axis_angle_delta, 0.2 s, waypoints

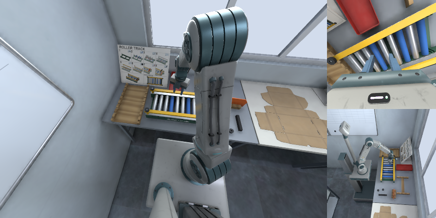R 494 129 155, 0 0 -100, -35 -94 0, 42. Base. Camera -8 160 731, 52 7 -85, 14 -99 0

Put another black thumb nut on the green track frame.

position: -2.1 -6.4 0.0; rotation: 0.01 0.00 1.00 8.2
base: 0.0 0.0 0.0
